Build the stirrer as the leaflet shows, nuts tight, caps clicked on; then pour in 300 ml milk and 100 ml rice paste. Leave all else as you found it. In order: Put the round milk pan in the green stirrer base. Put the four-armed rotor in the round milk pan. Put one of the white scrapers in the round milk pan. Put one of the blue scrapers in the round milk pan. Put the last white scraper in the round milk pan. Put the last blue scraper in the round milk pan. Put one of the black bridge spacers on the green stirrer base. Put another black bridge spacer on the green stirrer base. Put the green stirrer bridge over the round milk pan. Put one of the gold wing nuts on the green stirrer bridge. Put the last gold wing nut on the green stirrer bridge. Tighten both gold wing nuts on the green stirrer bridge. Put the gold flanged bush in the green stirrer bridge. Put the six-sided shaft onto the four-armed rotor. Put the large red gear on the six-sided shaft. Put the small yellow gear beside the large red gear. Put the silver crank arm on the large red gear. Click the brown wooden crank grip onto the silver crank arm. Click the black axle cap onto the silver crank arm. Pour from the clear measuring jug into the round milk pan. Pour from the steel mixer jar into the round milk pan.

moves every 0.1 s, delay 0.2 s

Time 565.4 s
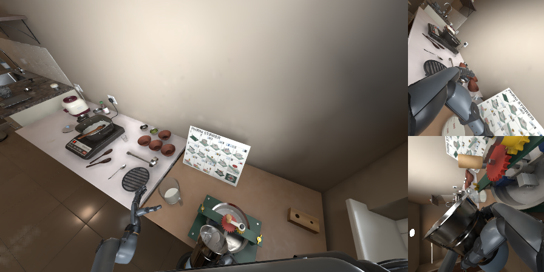C545 R501677260405470495479553582089t515490622i528596625m506594625r483592621e597609219 L434679316568504573573498432096t517526616i530381616m506380617r481381614e439621202 E496546

R505498505513500488500
R505497506514500488500
R505496507514500488500
R506495507514500488500
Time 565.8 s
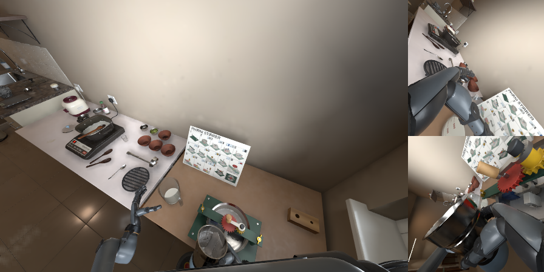C545 R503677262401487491486540591089t515490622i528596625m506594625r483592621e598607216 L434679316568504573573498432096t517526616i530381616m506380617r481381614e439621202 E496546

R507494507514501488500
R507494507514501488500
R508493508514500488500
R508493509513500488500
